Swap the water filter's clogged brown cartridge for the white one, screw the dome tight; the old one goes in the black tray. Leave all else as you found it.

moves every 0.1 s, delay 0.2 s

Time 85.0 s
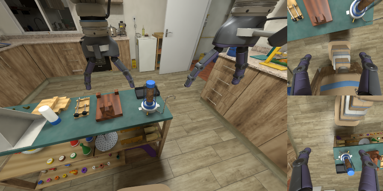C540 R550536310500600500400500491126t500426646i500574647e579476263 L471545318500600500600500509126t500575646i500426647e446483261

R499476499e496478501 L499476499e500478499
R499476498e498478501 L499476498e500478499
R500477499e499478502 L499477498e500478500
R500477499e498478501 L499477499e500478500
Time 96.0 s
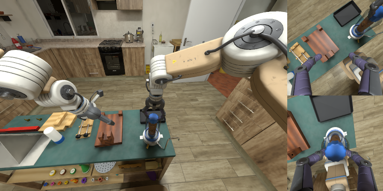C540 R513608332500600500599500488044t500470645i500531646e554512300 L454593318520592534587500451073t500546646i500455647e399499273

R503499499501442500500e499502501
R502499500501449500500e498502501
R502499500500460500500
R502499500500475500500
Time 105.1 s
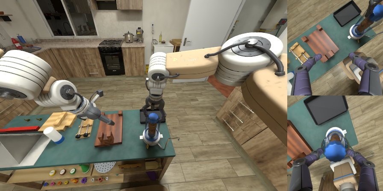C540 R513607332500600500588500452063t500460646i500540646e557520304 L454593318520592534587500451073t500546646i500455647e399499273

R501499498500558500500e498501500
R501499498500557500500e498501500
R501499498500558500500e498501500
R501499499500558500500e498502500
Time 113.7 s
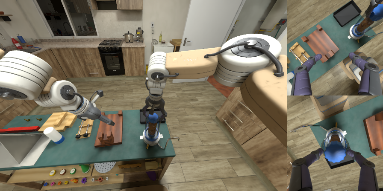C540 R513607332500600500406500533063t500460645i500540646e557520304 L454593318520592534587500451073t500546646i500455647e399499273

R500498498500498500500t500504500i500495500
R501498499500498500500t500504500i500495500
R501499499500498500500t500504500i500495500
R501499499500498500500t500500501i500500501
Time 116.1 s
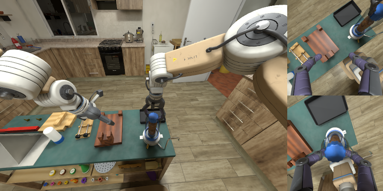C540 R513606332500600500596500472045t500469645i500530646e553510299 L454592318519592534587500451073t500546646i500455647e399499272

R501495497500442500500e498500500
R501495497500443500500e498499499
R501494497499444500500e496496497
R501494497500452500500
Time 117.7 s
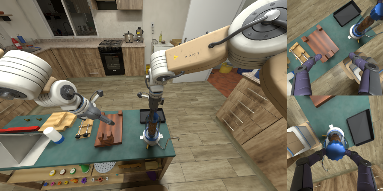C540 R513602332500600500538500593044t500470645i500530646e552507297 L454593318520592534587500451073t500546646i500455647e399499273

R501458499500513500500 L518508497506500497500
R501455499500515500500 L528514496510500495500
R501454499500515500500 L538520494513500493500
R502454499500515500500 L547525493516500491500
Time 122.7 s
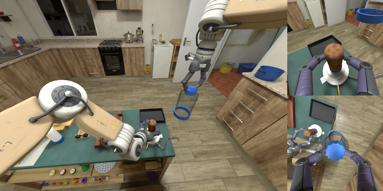C540 R557567344500600500594500534044t500470645i500530646e574492289 L512625330542550575587500451039t500526645i500470646e447542292

L499474498e481498504
L498469499
L498470501
L497479510500502500500
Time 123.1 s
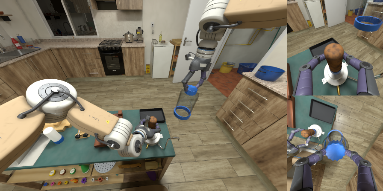C540 R557566344500600500594500534044t500470645i500530646e574492288 L512616330542550576587500451039t500526645i500470646e440543294

L495489521500504500500
L492497534500505500500
L491506542500506500500e484502501
L489512549500508500500e483514502
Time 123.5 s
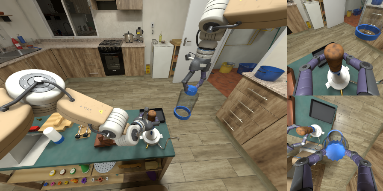C540 R557566344500600500594500534044t500470645i500530646e574492289 L511610337545550574586500448039t500526645i500470646e435536295

L488515552500509500500
L489515548501508500500e496525500
L491514542501507499500e498532499
L492515530501505499500e501532498
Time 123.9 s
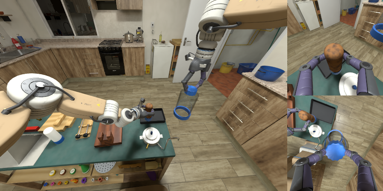C540 R557567344500600500594500534044t500470645i500530646e574492289 L507615357552551569580500440039t500526645i500470646e431539295

L494513518
L497510507500501500500
L498506501
L499502498
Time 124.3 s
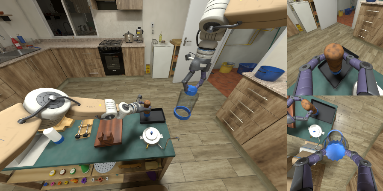C540 R557566344500600500594500534044t500470645i500530646e575492288 L505621369556550566576500435039t500526645i500470646e431550294

hold
hold
Rt500538482i500445467 L499498499
hold
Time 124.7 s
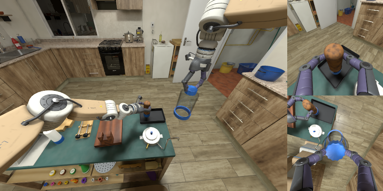C540 R557566344500600500594500534044t500470645i500530646e574492289 L505623369556550566576500435039t500526645i500470646e431552294

R499498498
L500500498
L500503499
L500509499
L500514499
L500518498
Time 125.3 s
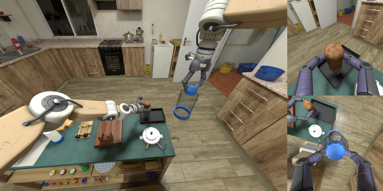C540 R557566344500600500594500534044t500470645i500530646e574492289 L505624369556550566576500435039t500526645i500470646e432553294

L499517499
L499514498
L499510498
L498506498
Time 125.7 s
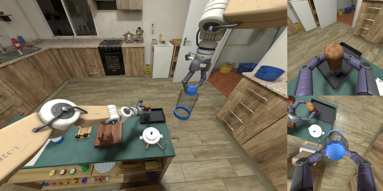C540 R557566344500600500594500534044t500470645i500530646e574492289 L505631370556550566576500435039t500526645i500470646e435560292

L499503498
L499501498
hold
hold
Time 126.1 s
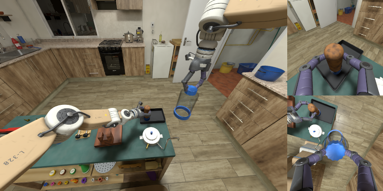C540 R557566344500600500594500534044t500470645i500530646e574492289 L505635370557550566576500435039t500526645i500470646e436563291

L499503499t500471488i500545479
L498503498t500490497i500517496
L497503496t500501500i500499500
L497502496t500503500i500497500
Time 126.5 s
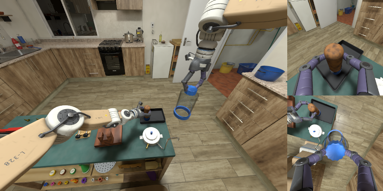C540 R557566345500600500594500534044t500470645i500530646e574493289 L506635370557549566576500435039t500526645i500470646e437564291

L497498495t500504500i500495500
L496490494t500518500i500484500
L493479492
L490471489t500512500i500491500
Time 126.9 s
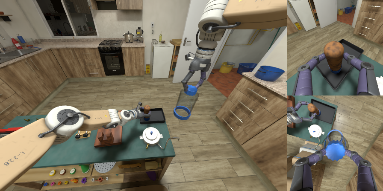C540 R557567345500600500594500534044t500470645i500530646e574493289 L505636369556550566576500435046t500530645i500467646e436564291

L484467487499499500500t500503500
L478467485498498500500
L468473485496495501500
L459479485495492502500
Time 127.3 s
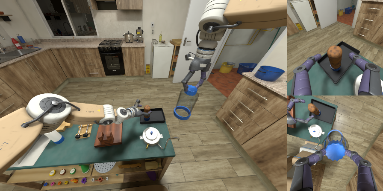C540 R557566344500600500594500534044t500470645i500530646e574492289 L501626366556550566576500435074t500546645i500454646e427552294

L452485484494490503500
L449489484493489503500e462484491
L448491485493488503500
L446491485494487502500e463489486
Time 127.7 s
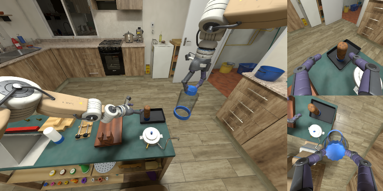C540 R557566344500600500594500534044t500470645i500530646e574492289 L486617360548555568583498444074t500545646i500454646e414539293

L447490485495486503500e465491484
L447491484495486503500e467493483
L448491485495487503500e467498481
L448492485496486502500
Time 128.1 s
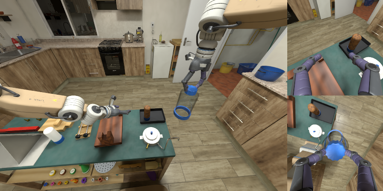C540 R557566344500600500594500534044t500470645i500530646e575492289 L464614354533563570591497460074t500545646i500454646e398534287

L446491485497486502500
L448493485497486503500e476495479
L447495484497486502500e475501479
L448497484496486501500e476501476
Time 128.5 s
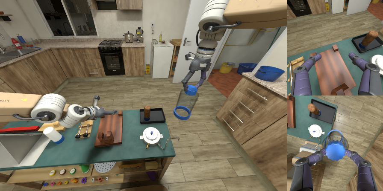C540 R557566344501600500594500534044t500470645i500530646e575492289 L442610348518567572597498477074t500545646i500454646e385532279

L447499483496486501500e478500476
L448501483496486500500e480500476
L448504482496486500500e480506474
L448504482495486500500e481510472
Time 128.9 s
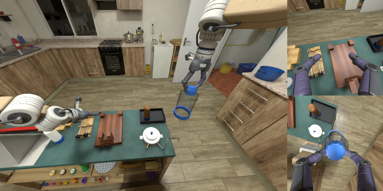C540 R557566345501600500594500534044t500470645i500530646e575493289 L420610342504571571600498496074t500545646i500454646e374532268

L449504482496487500500e483508473
L448503482497486500500
L450504482497486500500
L450503483498486500500
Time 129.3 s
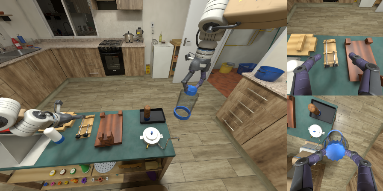C540 R557566345501600500594500534044t500470645i500530646e575493289 L398612335491575566599498516074t500545646i500454646e365535256

L450503483498487501500
L450504483499487501500
L455505485499488501500
L463506488500489501500
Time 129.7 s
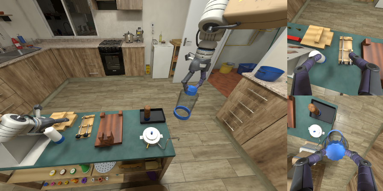C540 R557566345501600500594500534044t500470645i500530646e575493289 L377614328479577560594498534074t500545646i500454646e360537244

L474506492500492501500
L485507496500495501500
L494505498
L499503500
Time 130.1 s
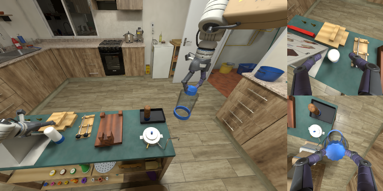C540 R558566345501600500594499534044t500470645i500530646e575493289 L360617323470577556588499548074t500545646i500454646e359540238

hold
hold
hold
hold
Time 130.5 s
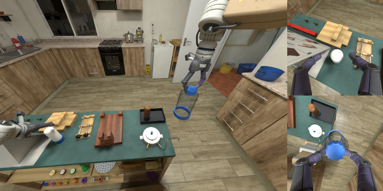C540 R558566345501600500594499534044t500470645i500530646e575493289 L358620323469577555587500550074t500545646i500454646e359540238

hold
hold
L501497499
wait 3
L502503500t500494500i500505500
L503509501
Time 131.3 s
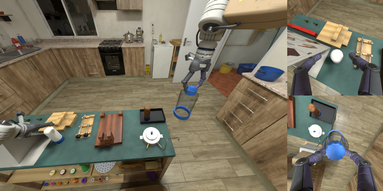C540 R558566345501600500594499534044t500470645i500530646e575493289 L358619323469577555587500550074t500545646i500454646e359540238

L503516502i500505500
L502521503t500495500i500505500
L501523503t500495500i500505500
L500520502i500505500
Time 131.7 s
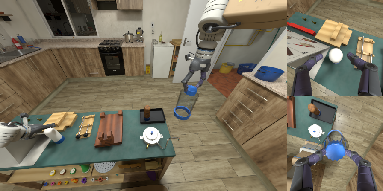C540 R558566345501600500594499534044t500470645i500530646e575493289 L359625324469577555587500550064t500540646i500459646e359541240

L500516501t500496500i500505500
L501512501t500496500i500505500
L501508500t500496500i500505500
L501505499t500496500i500505500
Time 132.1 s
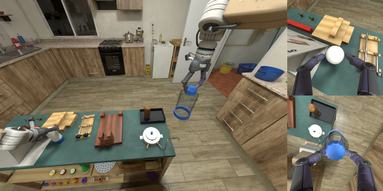C540 R558566345501600500594499534044t500470645i500530646e575493289 L359633325469577555587500550053t500534646i500465646e360544244

Lt500496500i500505500
Lt500496500i500505500
Lt500494499i500509498
Lt500479493i500532488
